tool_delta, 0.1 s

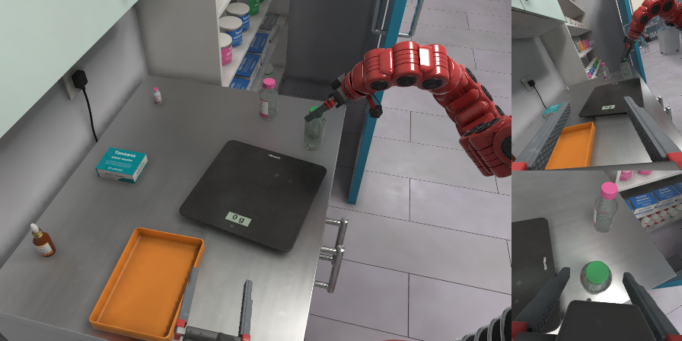R 170 724 931, -44 80 41, 68 0 73, 80. L -59 642 367, 7 11 99, 96 27 -10, 80. Camera 863, 0 72 70, 100 0 0

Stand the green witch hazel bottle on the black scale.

R484499542500500500500 L500500500
